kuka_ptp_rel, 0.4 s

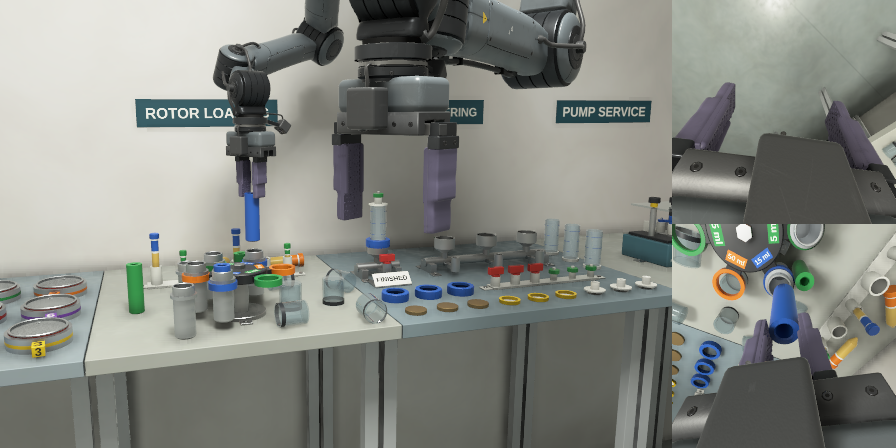R joints -41 32 11 120 -70 -57 71, 160 -350 235, 0 -1 -100, 16 -99 1, 29. L joints 13 2 4 87 6 -100 -10, 506 294 301, 0 0 -100, 0 -100 0, 94. Torso joints 756. Base. Camera 957 655 394, -71 -68 -18, -69 72 0

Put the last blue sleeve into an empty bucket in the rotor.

R: PTP_REL {A1 1.08, A2 -0.28, A3 -1.56, A4 -0.85, A5 1.26, A6 -0.76, A7 -2.09}
R: GRIP(23.3)
L: PTP_REL {A1 0.11, A2 0.01, A3 -0.01, A4 -0.03, A5 0.00, A6 -0.05, A7 0.01}
